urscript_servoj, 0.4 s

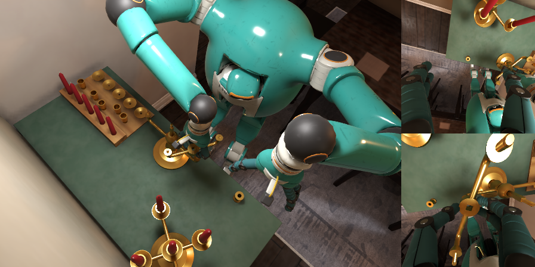R joints 128 40 -102 103 -66 67 8, 413 -5 237, 0 -1 -100, -30 -95 1, 29, tips 0 -23 145, 12 23 146, -12 23 146. L joints 114 63 -59 84 -74 115 -37, 489 208 442, 0 0 -100, 0 -100 0, 126, tips 0 75 145, 12 -74 147, -12 -74 147. Torso joints 457. Base. Camera 746 138 1014, -44 -17 -88, -52 85 10
servoj([2.2400, 0.6973, -1.7772, 1.8055, -1.1558, 1.1775, 0.1468]) # right
rq_move(196) # right
set_thumb([0.000, -0.023, 0.145]) # right
set_index([0.012, 0.023, 0.146]) # right
set_middle([-0.012, 0.023, 0.146]) # right
servoj([1.9811, 1.0910, -1.0359, 1.4661, -1.2831, 2.0058, -0.6479]) # left
rq_move(0) # left
set_thumb([0.000, 0.075, 0.145]) # left
set_index([0.012, -0.074, 0.147]) # left
set_middle([-0.012, -0.074, 0.147]) # left
set_torso([0.457])
set_base([0.000, 0.000, 0.0000])

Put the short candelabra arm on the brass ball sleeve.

servoj([2.2827, 0.9609, -1.7514, 2.0756, -1.1630, 1.2223, -0.1313]) # right
rq_move(226) # right
set_thumb([0.000, -0.002, 0.136]) # right
set_index([0.012, 0.007, 0.141]) # right
set_middle([-0.012, 0.005, 0.140]) # right
servoj([1.9843, 1.0915, -1.0351, 1.4670, -1.2828, 2.0079, -0.6463]) # left
set_base([0.000, 0.000, 0.0002])
